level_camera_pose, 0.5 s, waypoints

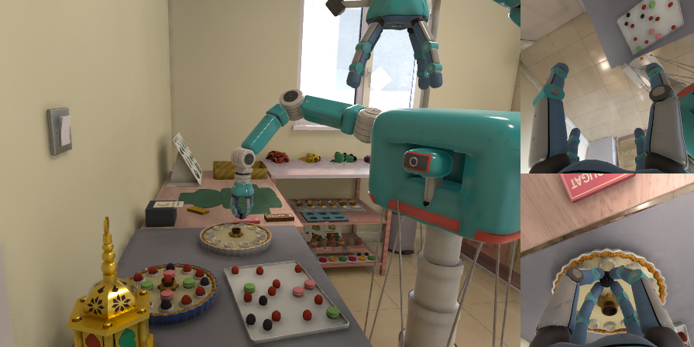R -58 439 1283, -1 100 0, 55 0 -84, 17, tips 0 -15 123, 14 0 124, 0 15 123, -16 0 123. L 190 -24 544, 0 100 0, -48 0 88, 126, tips 0 73 123, 73 0 123, 0 -73 123, -73 0 123. Base. Camera 1272, 1 21 98, 100 -2 0
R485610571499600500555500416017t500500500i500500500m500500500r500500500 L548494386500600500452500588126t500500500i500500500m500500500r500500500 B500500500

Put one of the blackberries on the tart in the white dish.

R486616570499600500555500416003t500502499i494500498m500494498r504500498
